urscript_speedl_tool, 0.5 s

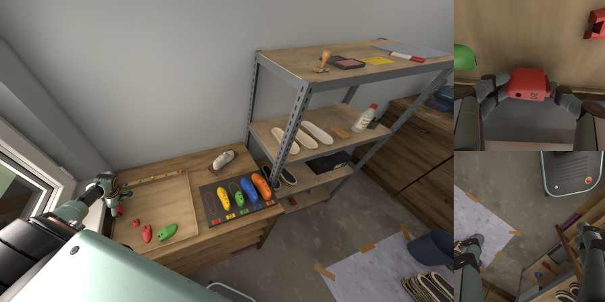R 309 743 -57, 10 99 -3, -87 10 48, 126, tips 0 -75 146, 12 74 147, -12 74 147. L -565 811 363, -23 97 -8, 34 0 -94, 51, tips 0 34 145, 12 -35 147, -12 -33 146. Base. Camera 1680, 0 72 70, 100 0 0

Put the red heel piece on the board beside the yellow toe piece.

speedl(in_tool([0.000, 0.000, 0.000, 0.00, 0.00, 0.00]), a=5) # right
rq_move(0) # right
set_thumb([0.000, 0.000, 0.000]) # right
set_index([0.000, 0.000, 0.000]) # right
set_middle([0.000, 0.000, 0.000]) # right
speedl(in_tool([0.149, 0.045, -0.087, 0.23, 0.00, 0.90]), a=5) # left
rq_move(182) # left
set_thumb([0.000, 0.000, 0.000]) # left
set_index([0.000, 0.000, 0.000]) # left
set_middle([0.000, 0.000, 0.000]) # left
set_base([0.000, 0.000, 0.000])
